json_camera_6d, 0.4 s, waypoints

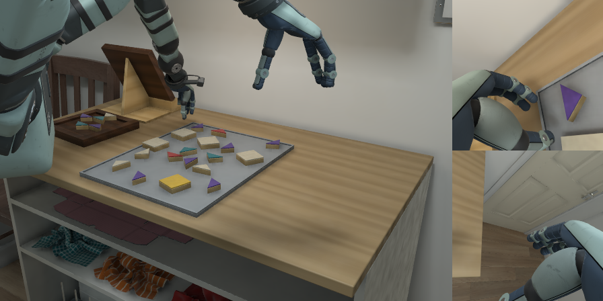R 93 -101 672, -1 92 38, 96 -11 28, 81, tips 13 -10 103, 18 89 104, 3 90 105, -11 90 102. L -119 -114 1412, -1 93 38, -21 37 -91, 37, tips 12 -15 105, 20 -64 106, 5 -64 106, -8 -34 56. Base. Camera 499, 0 -92 -38
{"right": {"position": [0.093, -0.101, 0.672], "rotation": [-0.296, -0.366, 0.882, 0.955, -0.108, 0.276], "gripper": 0.081, "thumb": [0.013, -0.010, 0.103], "index": [0.018, 0.089, 0.104], "middle": [0.003, 0.090, 0.105], "ring": [-0.011, 0.090, 0.102]}, "left": {"position": [-0.119, -0.114, 1.412], "rotation": [0.978, 0.085, -0.189, -0.207, 0.368, -0.906], "gripper": 0.037, "thumb": [0.012, -0.015, 0.105], "index": [0.020, -0.064, 0.106], "middle": [0.005, -0.064, 0.106], "ring": [-0.008, -0.034, 0.056]}, "base": [0.000, 0.000, 0.000]}

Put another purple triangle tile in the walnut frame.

{"right": {"position": [0.093, -0.101, 0.672], "rotation": [-0.296, -0.366, 0.882, 0.955, -0.108, 0.276], "gripper": 0.081, "thumb": [0.013, -0.010, 0.103], "index": [0.018, 0.089, 0.104], "middle": [0.003, 0.090, 0.105], "ring": [-0.011, 0.090, 0.102]}, "left": {"position": [-0.075, -0.102, 1.420], "rotation": [0.995, 0.043, -0.095, -0.104, 0.376, -0.921], "gripper": 0.037, "thumb": [0.012, -0.014, 0.105], "index": [0.020, -0.064, 0.106], "middle": [0.005, -0.064, 0.106], "ring": [-0.008, -0.034, 0.056]}, "base": [0.000, 0.000, 0.000]}
